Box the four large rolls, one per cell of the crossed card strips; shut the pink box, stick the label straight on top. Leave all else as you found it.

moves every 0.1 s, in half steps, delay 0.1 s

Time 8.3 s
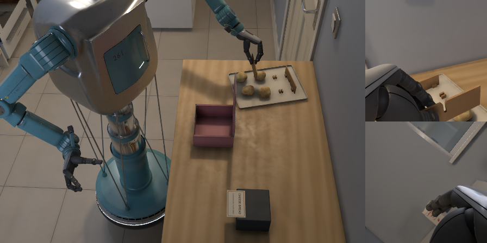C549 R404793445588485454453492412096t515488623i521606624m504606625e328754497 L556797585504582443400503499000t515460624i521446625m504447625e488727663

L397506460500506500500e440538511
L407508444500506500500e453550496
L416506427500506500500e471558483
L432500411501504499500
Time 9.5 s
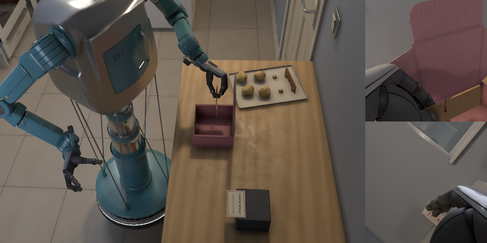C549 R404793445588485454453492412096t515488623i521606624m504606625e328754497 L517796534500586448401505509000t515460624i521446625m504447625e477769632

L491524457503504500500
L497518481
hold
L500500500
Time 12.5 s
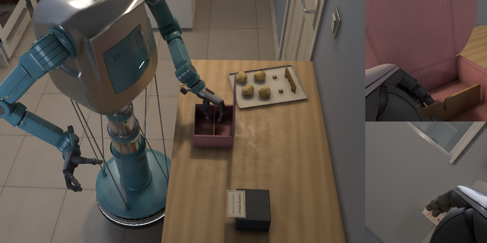C549 R404793445588485454453492412096t515488623i521606624m504606625e328754497 L514819523502586449401508510015t515469625i521438625m504438625e470775621

hold
L500478500t500502500i500497500m500498500
L500454503503500500500
L502440511514496501500m500498500
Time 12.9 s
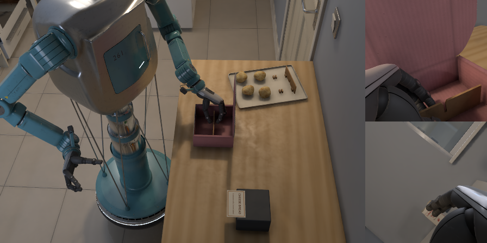C549 R404793445588485454453492412096t515488623i521606624m504606625e328754497 L514817523502586449401508510016t515469625i521438625m504438625e470775621

L504440523525490501500
L507444547531488502500e525496492
L513454574532486503500e526490511
L517468594530486503500e522482534
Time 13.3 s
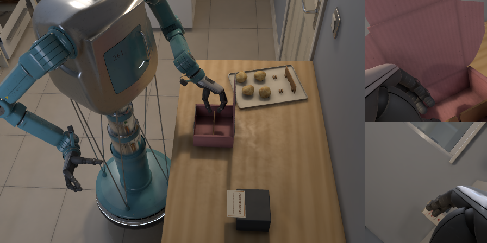C549 R404793445588485454453492412096t515488623i521606624m504606625e328754497 L515804531504594465400506504020t515470625i521435625m504436625e475774621

L521480602525488504500
L531484601525490504500
L547486595522490504500
L566486580521490503500
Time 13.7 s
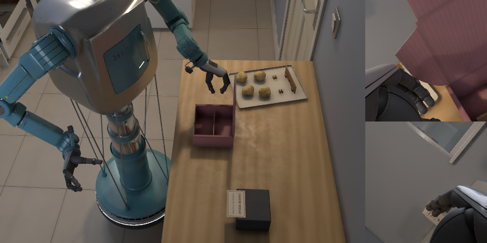C549 R404793445588485454453492412096t515488623i521606624m504606625e328754497 L521800552503599484400503497020t515471625i521435625m504436625e479769631

L581484567521490503500e547468517
L594482548518492502500e557472500
L603484534517494501500e556476488
L606490526514496501500e552480478
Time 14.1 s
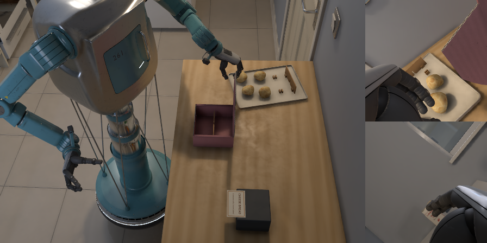C549 R404793445588485454453492412096t515488623i521606624m504606625e328754497 L538796566502600497400502491020t515471625i521435625m504436625e489763632

L608494525514496501500e548478476
L608500525513498499500e545478476
L606506529510498499500
L604514533510500499500
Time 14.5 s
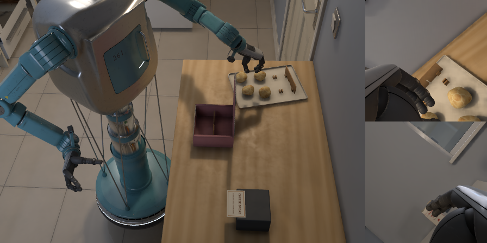C549 R404793445588485454453492412096t515488623i521606624m504606625e328754497 L558795571501600506401502489020t515471625i521435625m504436625e497759628

L601520536510500499500
L600526537509500498500
L597532537509500498500
L593532538510502496500
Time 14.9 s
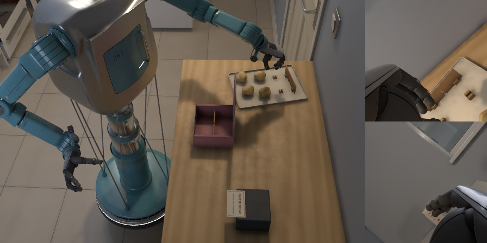C549 R404793445588485454453492412096t515488623i521606624m504606625e328754497 L580799578500599513401502488020t515471625i521435625m504436625e504756623

L587532535510502496500
L566528527507500496500
L540524515506500498500
L517516507
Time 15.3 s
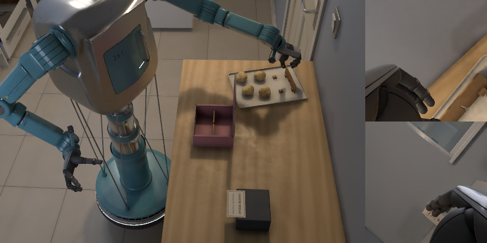C549 R404793445588485454453492412096t515488623i521606624m504606625e328754497 L598806586501598520401504488020t515471625i521435625m504436625e512751612

L506506500
L500500500501500499500
hold
hold
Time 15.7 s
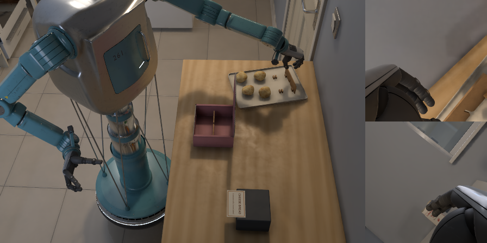C549 R404793445588485454453492412096t515488623i521606624m504606625e328754497 L600807587502598521401504489020t515471625i521435625m504436625e512751611

hold
hold
hold
hold
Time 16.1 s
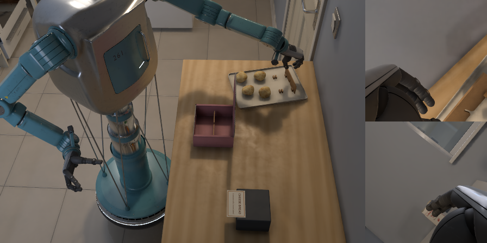C549 R404793445588485454453492412096t515488623i521606624m504606625e328754497 L600807587502598522401504489020t515471625i521435625m504436625e512751611

hold
hold
hold
hold
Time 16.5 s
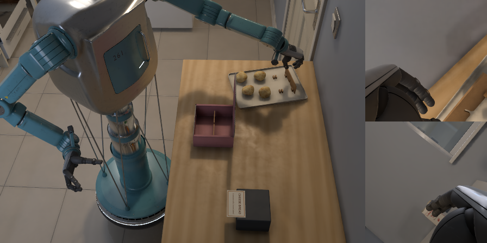C549 R404793445588485454453492412096t515488623i521606624m504606625e328754497 L600807587502598522401504489020t515471625i521435625m504436625e512751611

hold
hold
hold
hold
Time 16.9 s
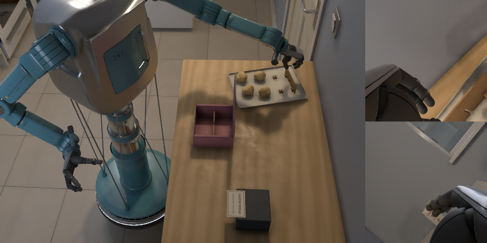C549 R404793445588485454453492412096t515488623i521606624m504606625e328754497 L600807587502598522401504489020t515471625i521435625m504436625e512751611

hold
hold
hold
hold
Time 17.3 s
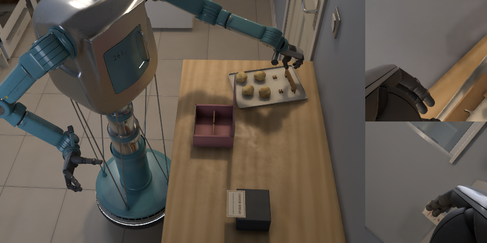C549 R404793445588485454453492412096t515488623i521606624m504606625e328754497 L600807587502598522401504489020t515471625i521435625m504436625e512751611

hold
hold
hold
hold
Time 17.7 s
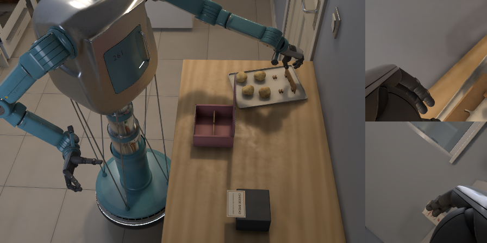C549 R404793445588485454453492412096t515488623i521606624m504606625e328754497 L600807587502598522401504489020t515471625i521435625m504436625e512751611

hold
hold
hold
hold
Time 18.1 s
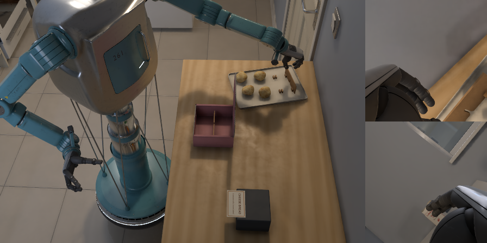C549 R404793445588485454453492412096t515488623i521606624m504606625e328754497 L600807587502598522401504489020t515471625i521435625m504436625e512751611

hold
hold
hold
hold
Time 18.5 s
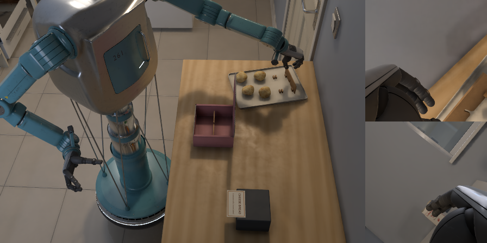C549 R404793445588485454453492412096t515488623i521606624m504606625e328754497 L600807587502598522401504489020t515471625i521435625m504436625e512751611

hold
hold
L500524500
L500546500
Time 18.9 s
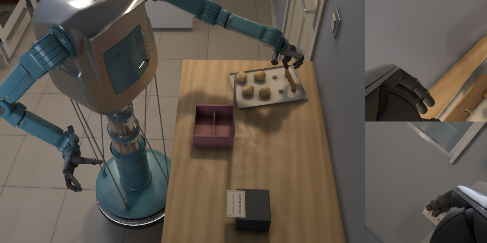C549 R404793445588485454453492412096t515488623i521606624m504606625e328754497 L600807587502598522401504489020t515471625i521435625m504436625e512751611

L500554500
L500544500
L499526501
hold
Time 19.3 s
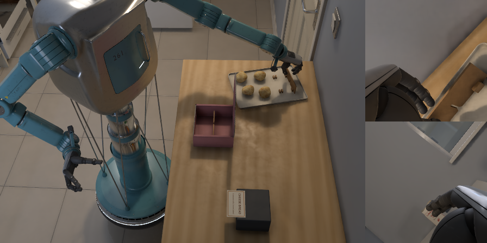C549 R404793445588485454453492412096t515488623i521606624m504606625e328754497 L600818587502598522401504489020t515471625i521435625m504436625e511753607

L500500500
hold
hold
hold
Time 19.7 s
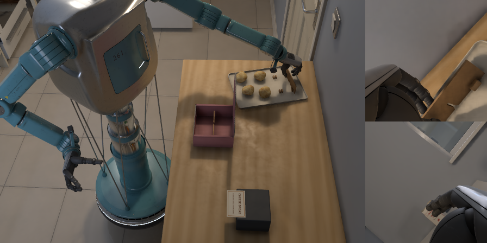C549 R404793445588485454453492412096t515488623i521606624m504606625e328754497 L600818587502598522401504489020t515471625i521435625m504436625e511753607

hold
hold
hold
hold
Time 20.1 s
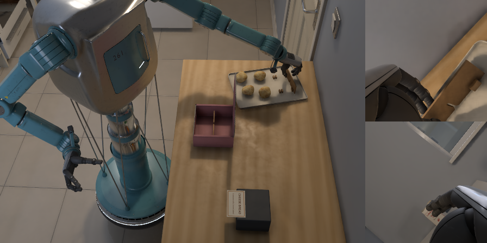C549 R404793445588485454453492412096t515488623i521606624m504606625e328754497 L600818587502598522401504489020t515471625i521435625m504436625e511753607

Lt500494500i500504500m500505500
hold
Lt500494500m500505500
Lt500495500i500504500m500505500
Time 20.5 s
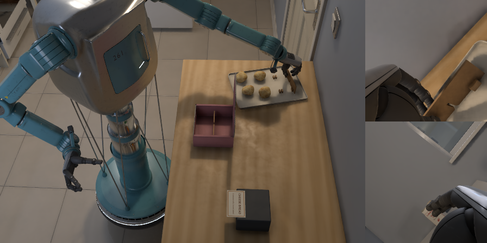C549 R404793445588485454453492412096t515488623i521606624m504606625e328754497 L600818587502598522401504489010t515465625i521439625m504440625e511753607

Lt500495500i500504500m500505500
Lt500495500i500504500m500505500
Lt500495500i500504500m500505500
Lt500500499i500504500m500505500
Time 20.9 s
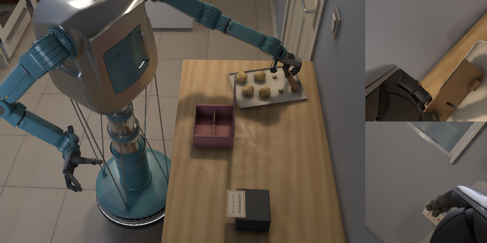C549 R404793445588485454453492412096t515488623i521606624m504606625e328754497 L600818587502598522401504489002t515461625i521443625m504445626e511753607

L500488500t500500499i500504500m500500499
L500466500i500505500
L497450500500506500500t500495499i500501500m501502499
L492450500500516500500t501491497i500502498m501505499
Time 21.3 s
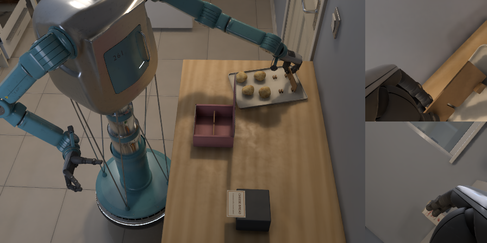C549 R404793445588485454453492412096t515488623i521606624m504606625e328754497 L599812587502598522401505490001t515462625i521447626m504446625e511753610

L479454497499526501500t501487496i499504497m501506499e492490563
L461456495498534504500i499506497m500505498e484488576
L442460492498538504500e477488582
L428464489498538504500
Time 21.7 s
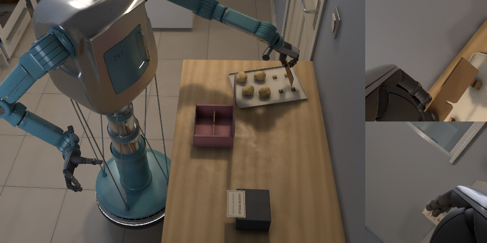C549 R404793445588485454453492412096t515488623i521606624m504606625e328754497 L594803586505598520400503509000t516460624i521446625m504448626e509751621

L417470482498538504500
L408476478497540505500
L402484474497540505500
L400488471497540503500
